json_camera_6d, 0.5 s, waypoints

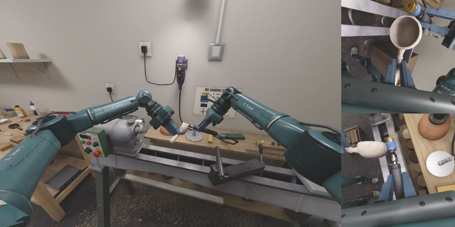R 149 73 577, -50 70 51, 30 -41 86, 20. L 27 87 503, 69 72 5, 64 -58 -51, 11. Base. Head 18 26. Camera 510, 0 -90 -43
{"right": {"position": [0.149, 0.073, 0.577], "rotation": [-0.812, -0.584, 0.010, 0.304, -0.407, 0.861], "gripper": 0.020}, "left": {"position": [0.027, 0.087, 0.503], "rotation": [0.339, -0.384, 0.859, 0.638, -0.577, -0.509], "gripper": 0.011}, "base": [0.000, 0.000, 0.000], "head": [0.317, 0.448]}

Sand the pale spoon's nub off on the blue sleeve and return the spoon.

{"right": {"position": [0.149, 0.074, 0.576], "rotation": [-0.813, -0.582, 0.003, 0.293, -0.406, 0.865], "gripper": 0.000}, "left": {"position": [0.025, 0.097, 0.508], "rotation": [0.388, -0.519, 0.761, 0.572, -0.512, -0.641], "gripper": 0.000}, "base": [0.000, 0.000, 0.000], "head": [0.317, 0.447]}
